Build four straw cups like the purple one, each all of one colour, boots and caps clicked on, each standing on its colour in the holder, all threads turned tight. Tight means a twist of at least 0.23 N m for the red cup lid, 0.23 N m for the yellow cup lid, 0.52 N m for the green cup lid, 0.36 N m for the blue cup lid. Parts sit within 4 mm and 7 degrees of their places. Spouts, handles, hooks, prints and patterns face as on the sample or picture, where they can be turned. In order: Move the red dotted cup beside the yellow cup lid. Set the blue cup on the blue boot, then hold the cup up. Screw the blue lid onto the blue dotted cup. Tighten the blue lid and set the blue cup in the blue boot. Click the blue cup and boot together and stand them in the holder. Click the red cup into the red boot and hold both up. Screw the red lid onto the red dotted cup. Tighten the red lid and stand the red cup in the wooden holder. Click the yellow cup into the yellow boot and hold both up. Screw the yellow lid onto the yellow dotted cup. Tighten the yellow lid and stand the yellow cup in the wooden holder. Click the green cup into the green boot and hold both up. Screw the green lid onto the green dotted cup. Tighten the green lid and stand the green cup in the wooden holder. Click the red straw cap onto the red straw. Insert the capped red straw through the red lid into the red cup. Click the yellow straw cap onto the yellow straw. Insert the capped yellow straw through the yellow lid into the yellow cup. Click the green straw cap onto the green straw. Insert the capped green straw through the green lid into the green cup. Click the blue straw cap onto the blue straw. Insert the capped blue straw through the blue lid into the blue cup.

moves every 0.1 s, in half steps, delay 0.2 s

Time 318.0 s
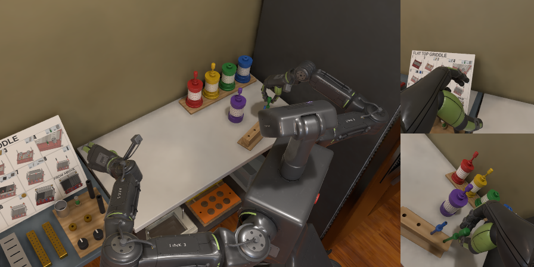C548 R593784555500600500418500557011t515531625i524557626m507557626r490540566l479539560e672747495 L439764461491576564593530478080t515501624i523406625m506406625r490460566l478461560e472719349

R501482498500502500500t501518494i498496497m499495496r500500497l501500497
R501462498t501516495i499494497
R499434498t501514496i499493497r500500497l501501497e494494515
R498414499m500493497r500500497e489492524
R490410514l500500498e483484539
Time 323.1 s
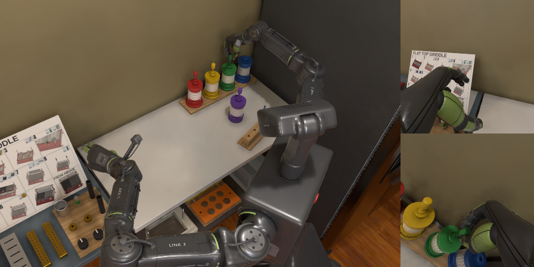C548 R555778615498600506429495571008t514534624i524557625m506557626r490543556l478541551e623735538 L439765461491576564593530478080t515501624i523405625m506406625r490460566l478461560e472719349

hold
hold
Rt502510497i499494498m500495498
R502496499500498500500t501503499i500498499m500498499
Rt500499500i500501500m500501500
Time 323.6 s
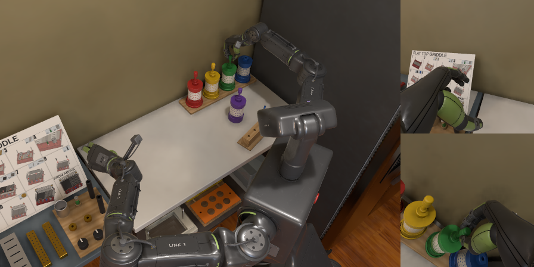C548 R555778615498600506429495570009t514533624i524557625m506557625r490543556l478541551e623735538 L439764461491576564593530478080t515501624i523405625m506406625r490460566l478461560e472719349

R501496498500502500500t500497500i500503500m500503500
hold
R501498496t500499500
Ri500503500m500503500r500500501l500500501
Rt500501500r500499502l500499503
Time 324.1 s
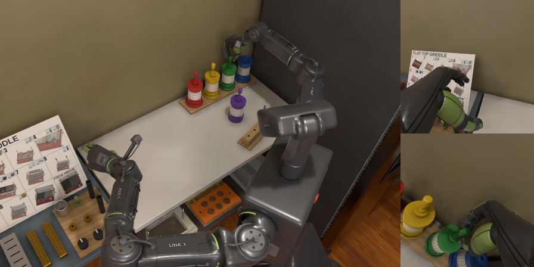C548 R555778615498600506430495571015t514530624i524560625m506560625r490543556l478541551e623735538 L439765461491576564593530478080t515501624i523405625m506406625r490460566l478461560e472719349

R501496496t501496500i500508500m500508500r500498506
R501496496502498501500t501489500i500513500m500513500r500499504l501498506
Ri500512500l500500504
Rr500500502l500500503
R501494496l500500502
